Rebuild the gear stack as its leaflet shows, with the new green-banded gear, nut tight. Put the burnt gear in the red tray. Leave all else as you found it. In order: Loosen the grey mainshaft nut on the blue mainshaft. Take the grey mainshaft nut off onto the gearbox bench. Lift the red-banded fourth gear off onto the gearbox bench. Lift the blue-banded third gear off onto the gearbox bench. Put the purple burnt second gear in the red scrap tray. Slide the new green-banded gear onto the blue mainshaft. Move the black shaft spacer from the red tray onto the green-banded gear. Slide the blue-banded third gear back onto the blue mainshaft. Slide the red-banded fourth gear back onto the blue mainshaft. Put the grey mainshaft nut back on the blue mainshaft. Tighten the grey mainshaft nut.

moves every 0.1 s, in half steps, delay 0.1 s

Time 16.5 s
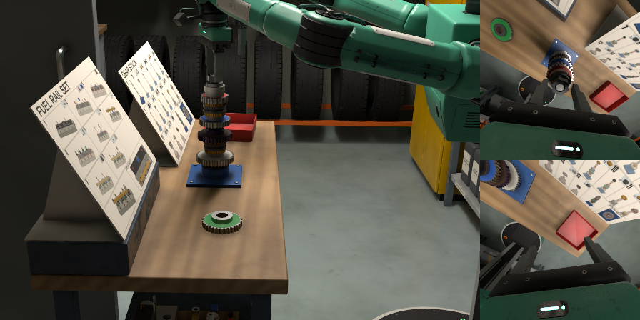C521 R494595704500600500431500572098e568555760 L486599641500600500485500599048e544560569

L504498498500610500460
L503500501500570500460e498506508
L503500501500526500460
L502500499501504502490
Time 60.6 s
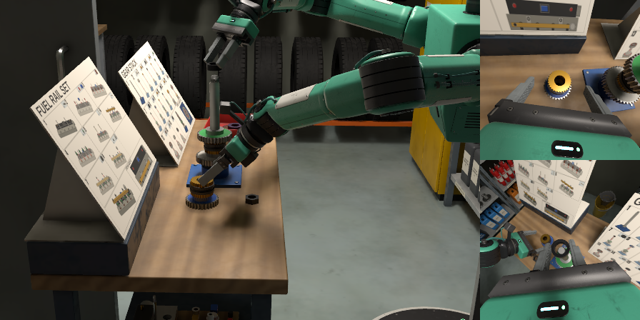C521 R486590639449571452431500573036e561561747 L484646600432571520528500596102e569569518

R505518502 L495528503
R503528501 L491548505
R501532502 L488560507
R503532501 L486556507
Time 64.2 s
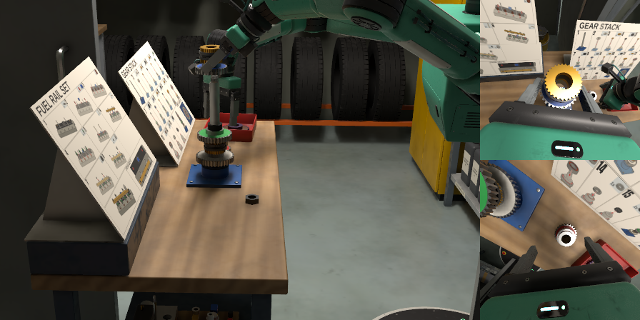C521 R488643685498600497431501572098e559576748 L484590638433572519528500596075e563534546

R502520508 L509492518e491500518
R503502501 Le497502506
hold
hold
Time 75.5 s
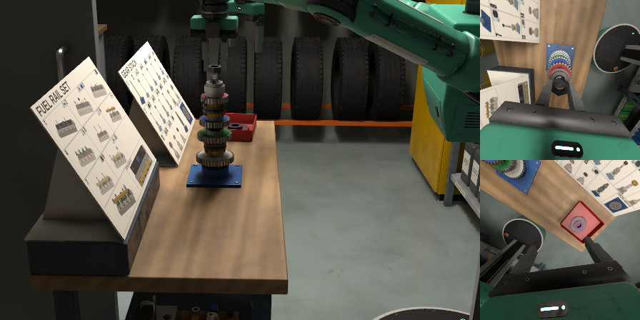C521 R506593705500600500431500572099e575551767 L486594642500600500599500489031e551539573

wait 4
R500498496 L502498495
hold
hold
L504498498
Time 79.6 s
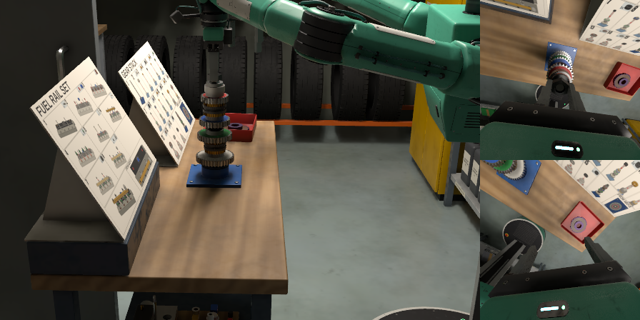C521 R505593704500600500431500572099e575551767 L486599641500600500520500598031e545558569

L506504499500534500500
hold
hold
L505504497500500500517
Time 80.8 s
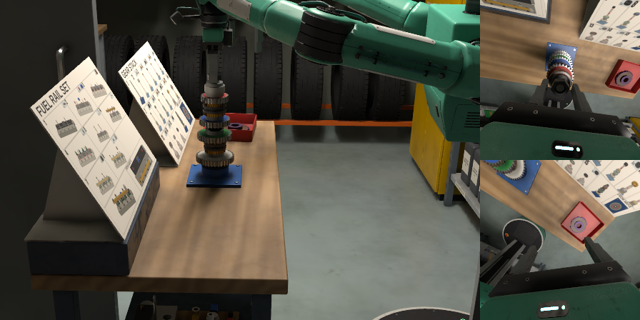C521 R506593704500600500431500572099e575551767 L486600641500600500483500599048e545558569

L504498498500382500500
L502496499500380500500e503492505
L502496499500382500500
L502498499500382500500e502488508
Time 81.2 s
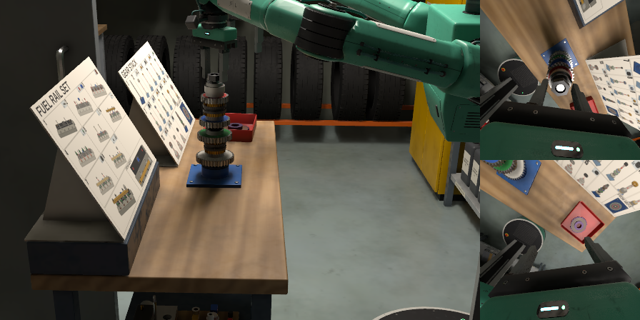C521 R506593704500600500431500572099e575551767 L486599641500600500414500550048e545556569

L504498498500382500500
L504496498500380500500
L504498498500380500500e502488508
L502498499500382500500
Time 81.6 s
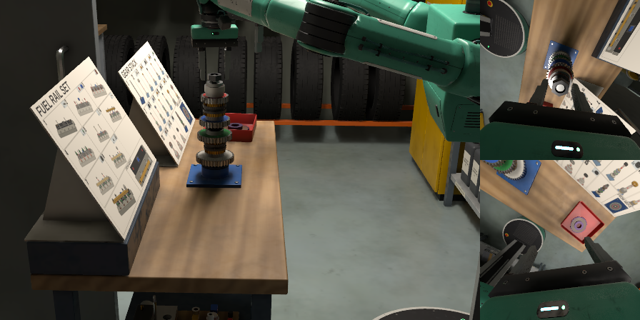C521 R506593704500600500431500572099e575551767 L486600641500600500406500466048e546553569

L503496501500382500500
L504498500500380500500e503488510
L504498498500380500500
L502496499500382500500e505486509
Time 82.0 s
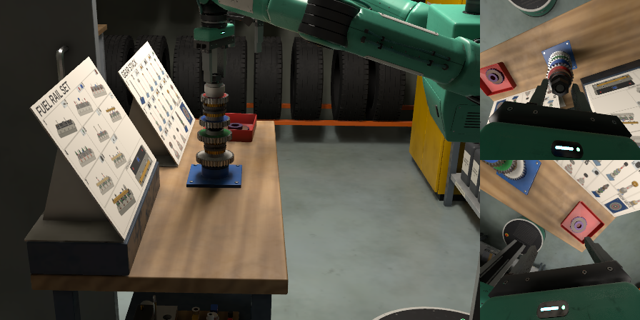C521 R506593704500600500431500572099e575551767 L486599641500600500465500406048e547549570

L502496499500380500500
L504498498500382500500e503486510
L504500500500380500500
L502496499501382502500e504484512
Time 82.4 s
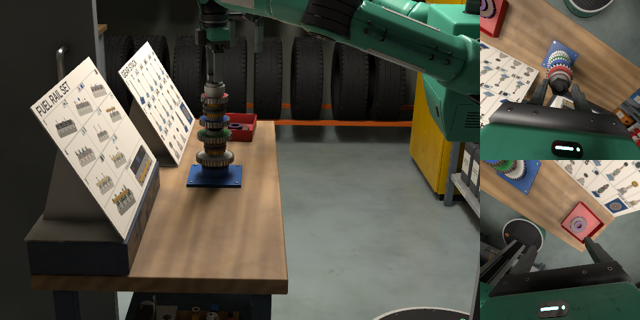C521 R506593704500600500431500572099e575551767 L486599641500600500540500408048e548547570

L502496499501382502500
L504496498500382500500e505484513
L504498498500382500500
L502498499500384500460e505486513
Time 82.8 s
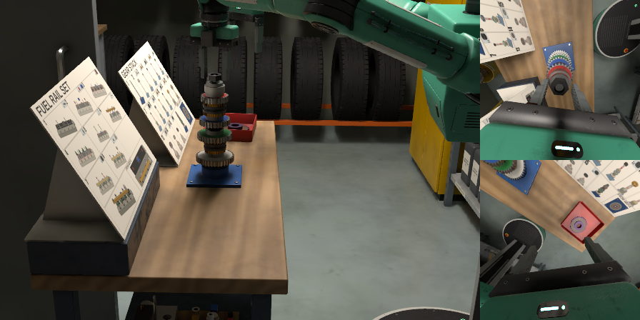C521 R506593704500600500431500572099e575551767 L486599641500600500596500472048e550542572

L502500499500422500460
L504498498500466500462
L504500498
L504500498500504500500
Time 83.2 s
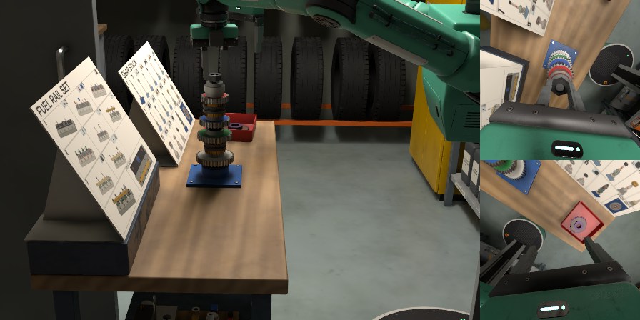C521 R505593704500600500431500572099e575551767 L486599641500600500598500518031e551540573

L504500498500542500500
L504500498500588500500e491520500
L504500498500614500500
L504500498500620500500e490524498
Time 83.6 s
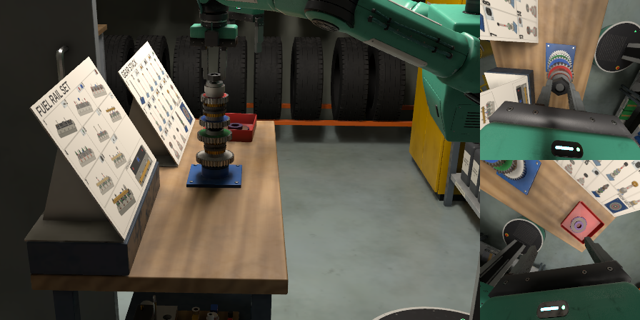C521 R506593704500600500431500572099e575551767 L486599641500600500594500467031e550542572

L504500498500622500500
L504500498500622500500e490524498
L504500498502622499500
L504500498500622500500e492522502
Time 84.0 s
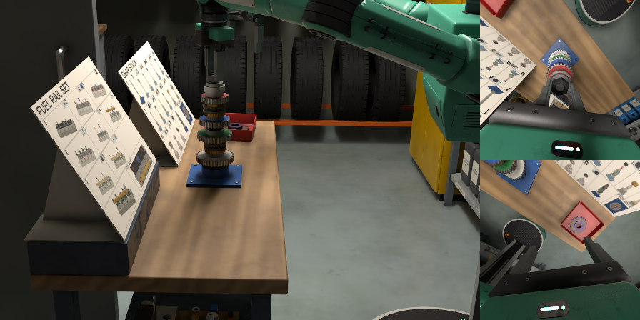C521 R506593704500600500431500572099e575551767 L486599641500600500534500406031e548547570

L504500498500622500500
L504500498500620500500e492520502
L504500498500622500500
L504500498500622500500e491520505
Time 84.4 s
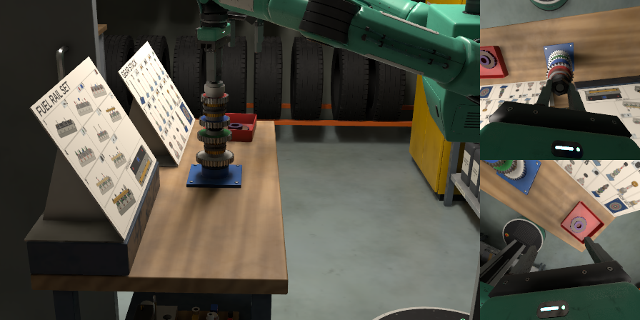C521 R506593704500600500431500572099e575551767 L486599641500600500448500415031e547550569

L504500498500620500500
L504500498500620500500e492518506
L504500498500620500500
L504500498500622500500e494516506
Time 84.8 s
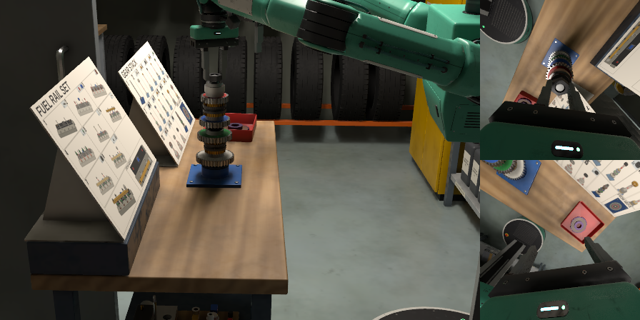C521 R506593704500600500431500572099e575551767 L486599641500600500403500475031e546553569

L504502498500622500500
L504502498498622501500e493516508
L504502498498620501500
L504502498500622500500e493514508
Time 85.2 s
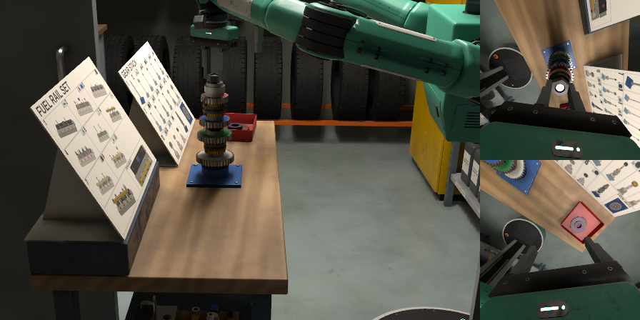C521 R506593704500600500431500572099e575551767 L486599641500600500427500568031e545556569

L504502498500622500500
L504502498500620500500e495512507
L504502498500620500500
L504502498500618500500
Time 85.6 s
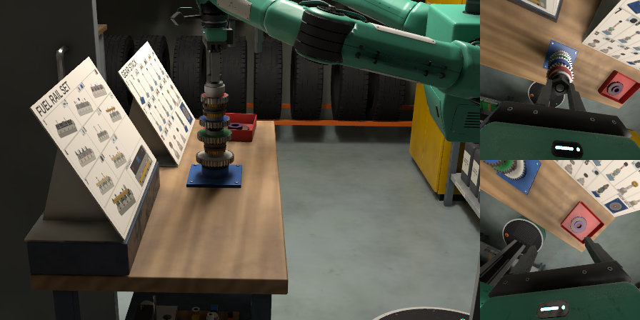C521 R506593704500600500431500572099e575551767 L486599641500600500496500600031e545558569

L504502498500582500500e497508506
L504502498500534500500
hold
hold
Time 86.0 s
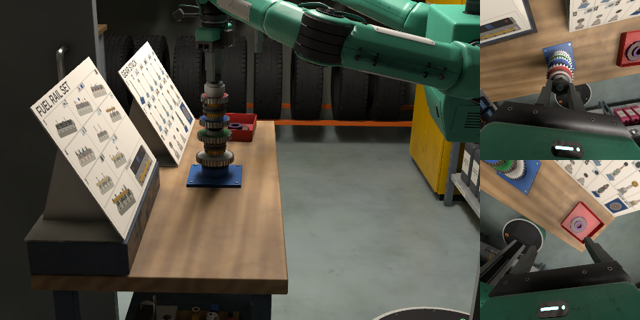C521 R506593704500600500431500572099e575551767 L486599641500600500542500591031e544559569

L504502498500500500517
hold
hold
hold
L504496498500480500500
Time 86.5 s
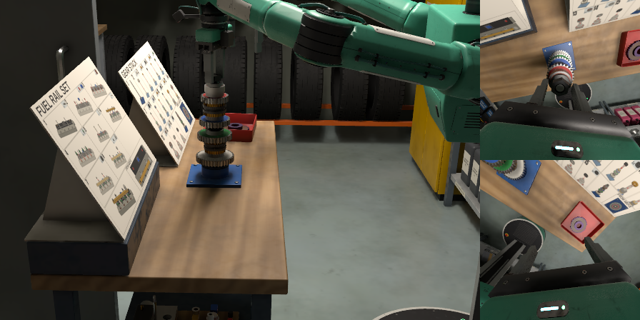C521 R506593704500600500431500572099e575551767 L486600641500600500543500590048e544559569

L504496500500436500500
L503498501500398500500e499498507
L502498499500384500500
L502498499500382500500e500490509
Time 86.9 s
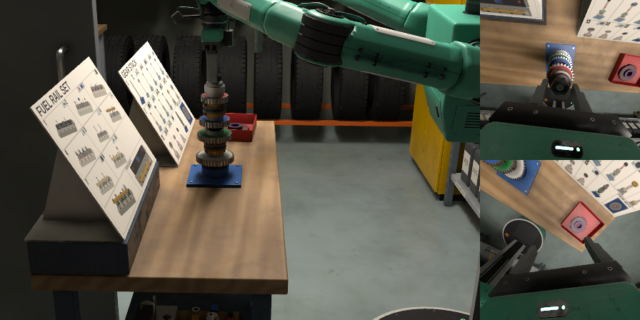C521 R506593704500600500431500572099e575551767 L486600641500600500492500600048e545558569

L504498498500382500500
L504496498500380500500e503488505
L502496499500380500500
L502498499498382501500
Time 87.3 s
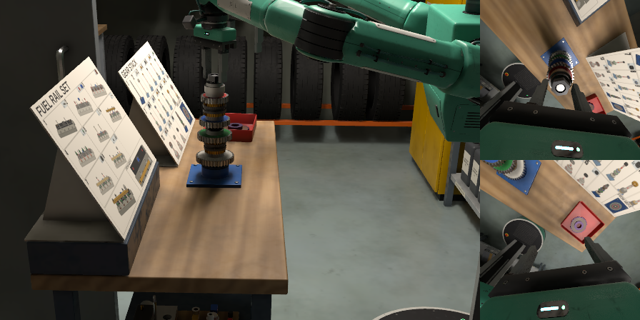C521 R506593704500600500431500572099e575551767 L486600641500600500418500558048e545555569

L504498498500382500500e500490509
L504498498500382500500
L504496498500380500500e502488508
L503498501500382500500
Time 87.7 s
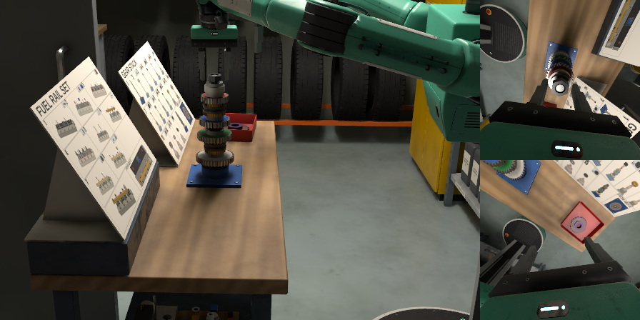C521 R506593704500600500431500572099e575551767 L486600641500600500403500475048e546553569

L502498499500382500500e503488510
L502498499500382500500
L504496498501380502500e502486508
L504498500500380500500
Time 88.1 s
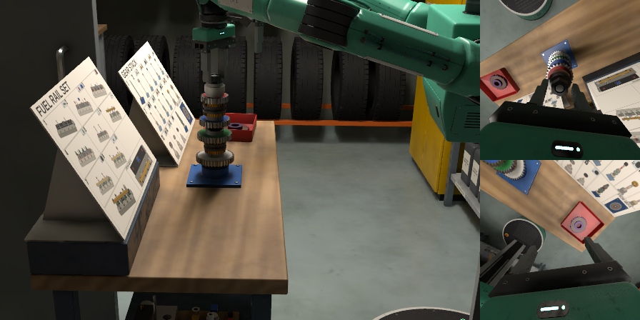C521 R506593704500600500431500572099e575551767 L486599641500600500457500410048e547549570

L504498498500382500500e503486510
L502498499500382500500
L502496499501380502500e503486510
L504498498500382500500
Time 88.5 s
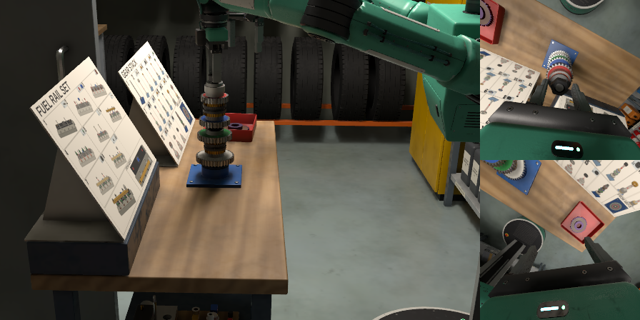C521 R506593704500600500431500572099e575551767 L486599641500600500542500409048e548546571

L504498498500382500500e505484513
L502498499501382502500
L502496499501380502500e507482512
L504498500500398500460
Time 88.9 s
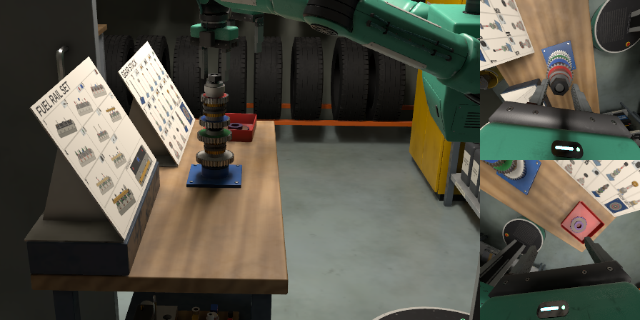C521 R506593704500600500431500572099e575551767 L486599641500600500596500473048e550542572

L504500498500444500460
L502500499500484500460
L504500498500500500490
L504500498500520500490
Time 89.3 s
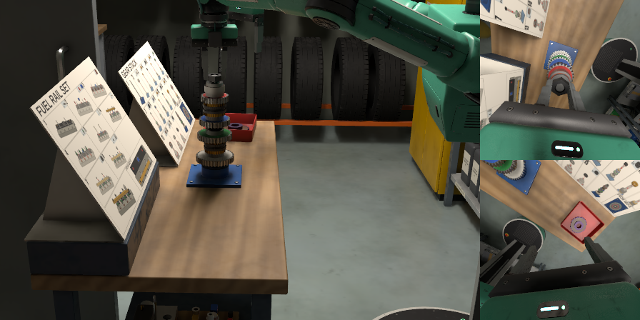C521 R505593704500600500431500572099e575551767 L486599641500600500600500509031e550541572

L504500498500562500490e492516502
L504500498500600500500
L504500498500618500500e488524499
L504500498500622500500
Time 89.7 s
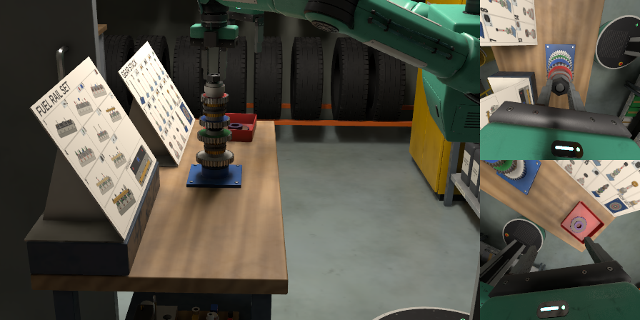C521 R506593704500600500431500572099e575551767 L486599641500600500595500470031e550543571

L504500498500620500500e489524501
L504500498500618500500
L504500498500618500500e490522503
L504500498500618500500
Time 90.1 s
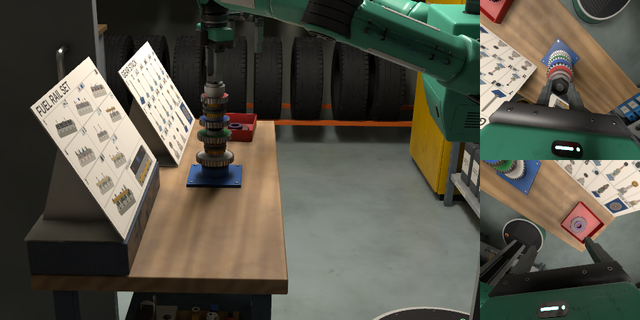C521 R506593704500600500431500572099e575551767 L486599641500600500527500404031e548548570

L504500498500620500500e491520505
L504500498500620500500
L504502498500618500500e492518506
L504502498498618501500
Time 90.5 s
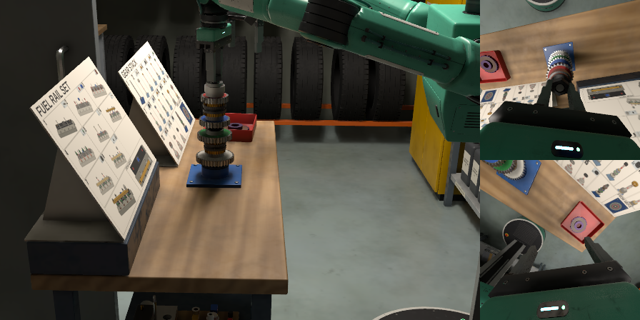C521 R506593704500600500431500572099e575551767 L486599641500600500452500412031e547550569

L504502498498620501500
L504502498500618500500e492518506
L504502500500618500500
L504502500498620501500e493514508
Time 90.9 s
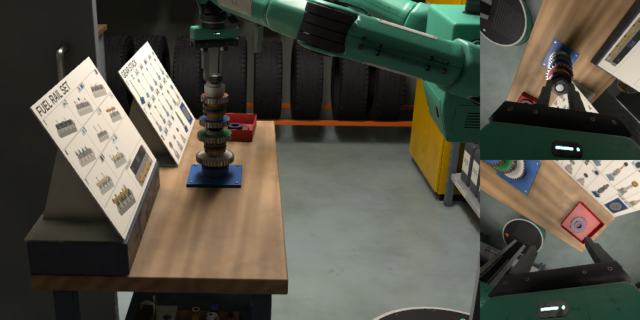C521 R505593704500600500431500572099e575551767 L486600641500600500401500490031e546554569

L504502500498620501500
L504502500500618500500e496514505
L504502498500618500500
L504502498500618500500
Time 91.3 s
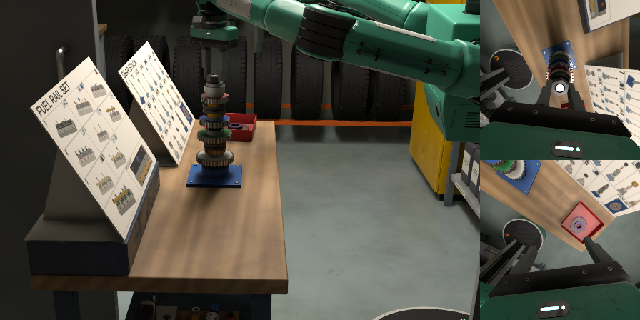C521 R505593704500600500431500572099e575551767 L486600641500600500428500569031e545557569

L504502498500620500500e496514505
L504502500500620500500
L504502500500618500500e497510506
L504502498500602500500
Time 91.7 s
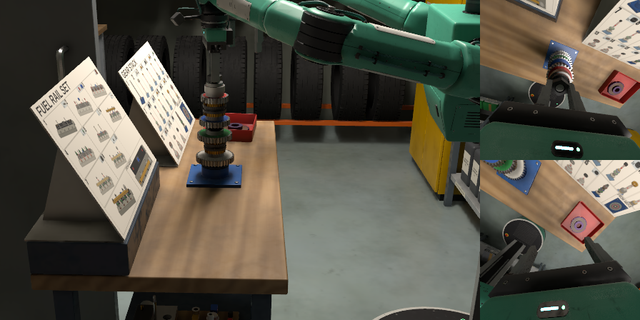C521 R506593704500600500431500572099e575551767 L486600641500600500507500600031e544559569

L504502498500558500500
hold
hold
L504502498500498500517
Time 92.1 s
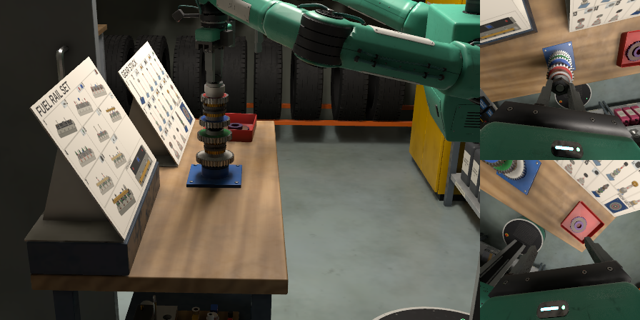C521 R506593705500600500431500572099e575551767 L486600641500600500542500591031e544559569

hold
hold
L504498498
L504498498501496502500
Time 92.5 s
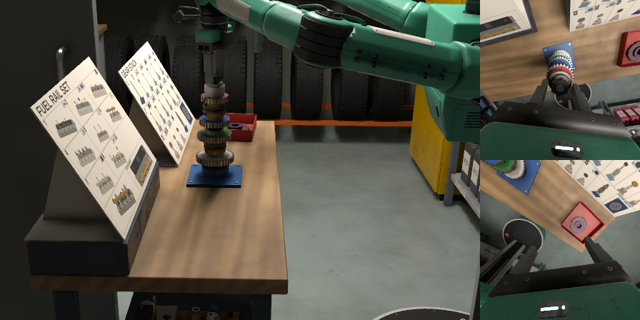C521 R506593704500600500431500572099e575551767 L486600641500600500542500591048e544560569

L502496499501462502500
L502496499500416500500e500494509
L502498499500388500500
L504498500500382500500e501492506
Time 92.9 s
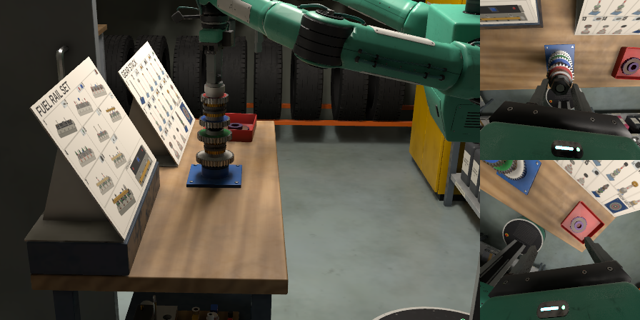C521 R506593704500600500431500572099e575551767 L486600641500600500503500600048e545558569

L504498500500380500500
L504496498500382500500e501492506
L502498499500382500500
L502498499500380500500e502488508
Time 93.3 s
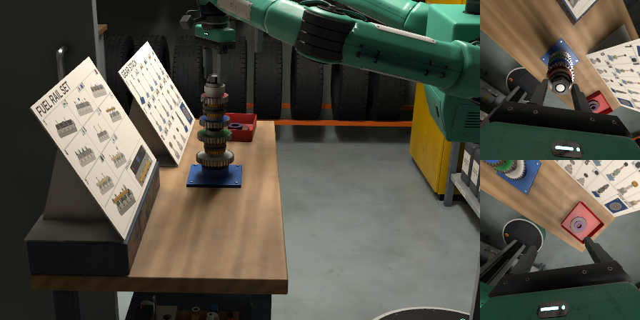C521 R506593704500600500431500572099e575551767 L486600641500600500433500574048e545557569

L502498499500380500500
L504496498500382500500e502488508
L504498498500382500500
L502498499500382500500e502490508
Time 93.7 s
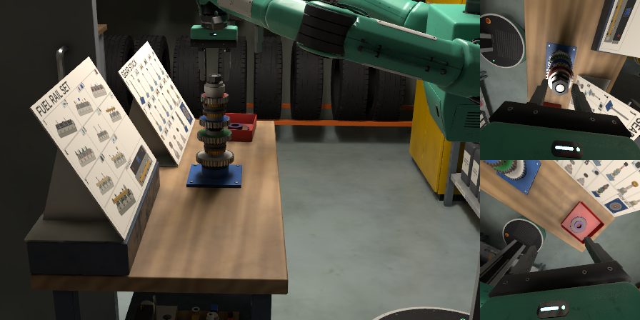C521 R506593704500600500431500572099e575551767 L486600641500600500401500485048e546553569

L503498501500380500500
L504498500500380500500e504488507
L504498498500382500500
L502496499501382502500e504488507
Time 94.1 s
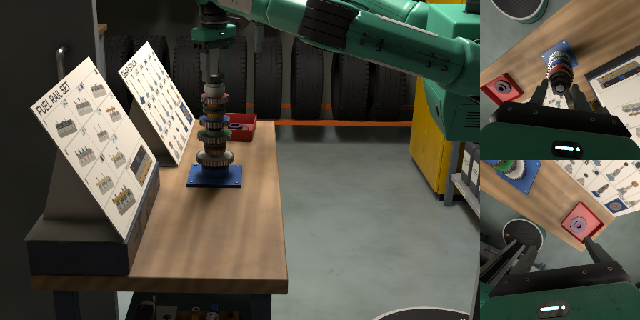C521 R506593704500600500431500572099e575551767 L486600641500600500448500415048e547550569

L502498499501380502500
L504498500500382500500e505486509
L504498498500382500500
L502496499500382500500e504486512
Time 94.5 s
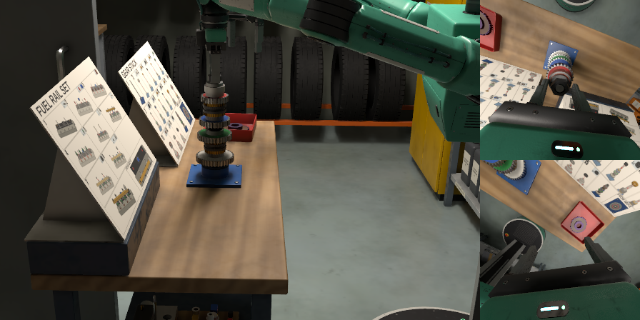C521 R506593704500600500431500572099e575551767 L486600641500600500532500405048e548547570

L502498499500380500500
L502496499501382502500e506484511
L504498498501380502500
L504496498500384500460e507484512
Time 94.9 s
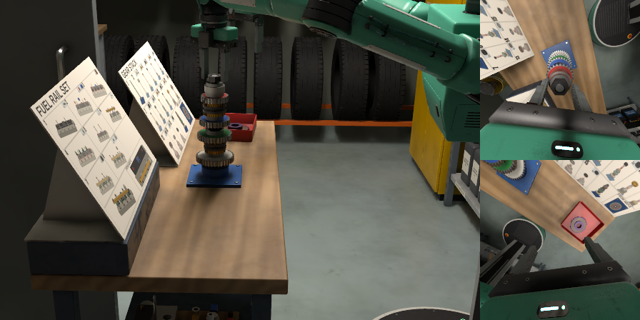C521 R505593704500600500431500572099e575551767 L486600641500600500593500463048e550543571

L504500498500420500460
L504500498500468500465
hold
L504500498500504500500
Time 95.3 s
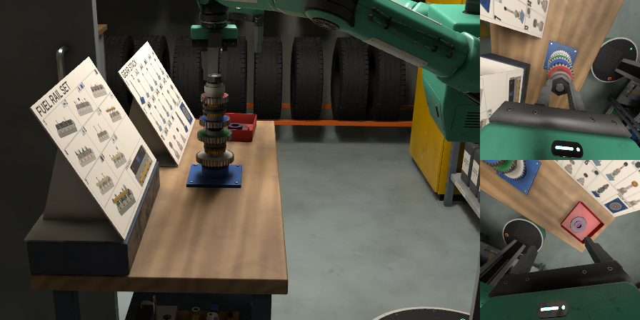C521 R505593705500600500431500572099e575551767 L486600641500600500600500510031e550541572

L504500498500540500500
L504500498500586500500e491520500
L504500498500612500500
L504500498500620500500e490524498
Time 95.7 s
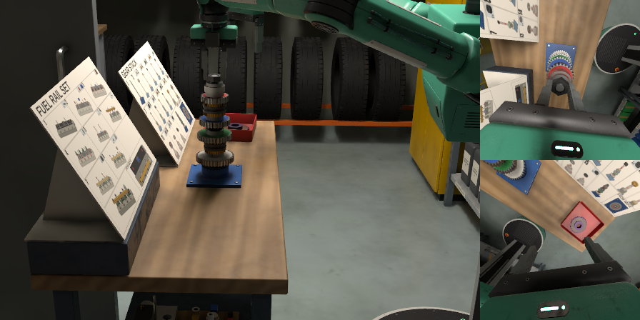C521 R505593704500600500431500572099e575551767 L486600641500600500595500469031e549544571

L504500498500620500500
L504500498500618500500e491522500
L504500498500618500500
L504502498500618500500e492522502
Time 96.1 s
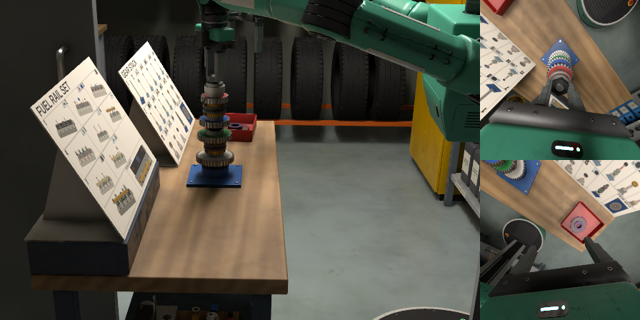C521 R506593704500600500431500572099e575551767 L486600641500600500537500407031e548548570

L504502498500618500500
L504502498500620500500e491520505
L504502498499618498500
L504502498500618500500e491520505
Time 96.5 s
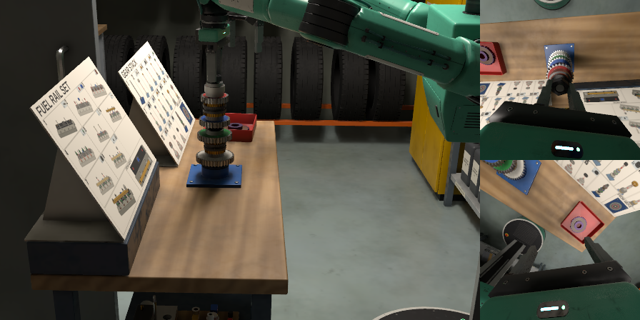C521 R506593704500600500431500572099e575551767 L486600641500600500453500412031e547551569

L504502498500618500500
L504502498500618500500e492518506
L504502500500618500500
L504502500498620501500e494518506
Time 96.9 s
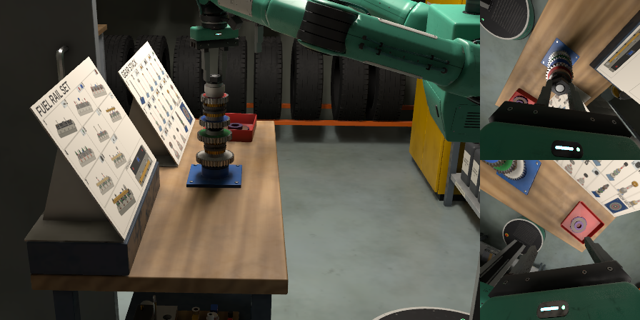C521 R506593704500600500431500572099e575551767 L486600641500600500402500479031e546554569

L504502500500620500500
L504502500500620500500e493514508
L504502500498618501500
L504502500498618501500e495512507
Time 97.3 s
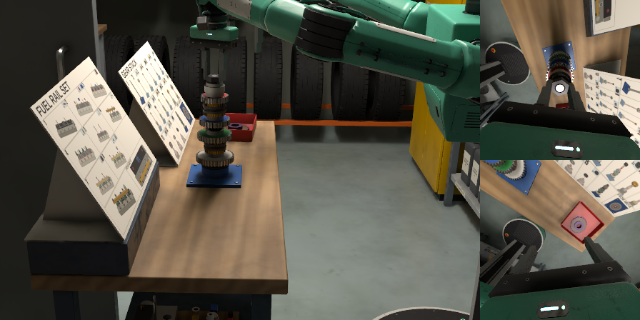C521 R505593704500600500431500572099e575551767 L486600641500600500421500561031e545557569

L504502500500618500500
L504502500500620500500e497510506
L504502498500620500500
L504502498500614500500
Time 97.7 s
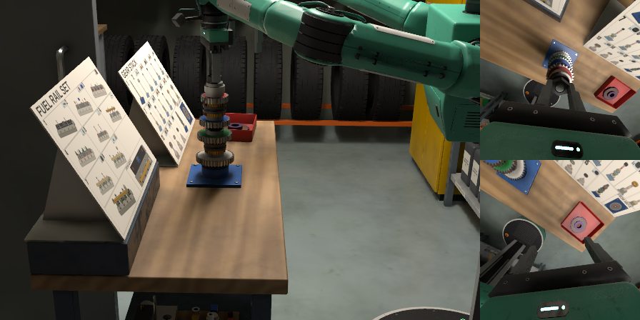C521 R505593704500600500431500572099e575551767 L486600641500600500485500599031e545558569

L504502498500578500500
L504502498500534500500
hold
hold
